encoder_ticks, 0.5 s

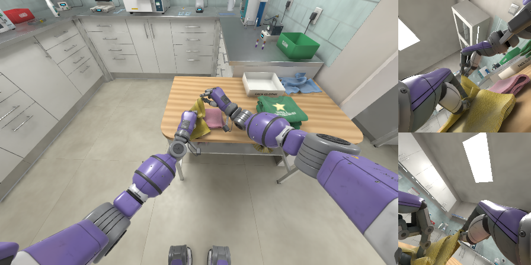R joints 81 24 -81 50 40 41 26, 687 -19 918, 62 67 -41, 27 30 91, 0, tips 15 38 125, 16 53 126, 6 45 63, -10 43 56. L joints 42 11 -37 79 -93 -20 112, 629 16 844, 81 -21 -55, -53 14 -84, 0, tips 16 -38 123, 16 -57 124, 7 -45 63, -10 -43 56. Torso joints 434. Base. Head 0 52. Camera 161 0 1310, 62 0 -78, 0 -100 0
2965,2318,1129,2621,2499,2520,2344,0,15,38,125,16,53,126,6,45,63,-10,43,56,2531,2174,1625,2947,987,1823,3318,0,16,-38,123,16,-57,124,7,-45,63,-10,-43,56,434,0,0,2048,2047,2636

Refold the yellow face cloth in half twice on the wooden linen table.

2931,2344,1178,2695,2529,2474,2276,0,16,51,121,18,39,121,6,44,63,-10,43,56,2536,2200,1623,2974,1000,1864,3327,0,15,-44,121,17,-51,122,7,-44,64,-10,-43,56,434,0,0,2048,2047,2636
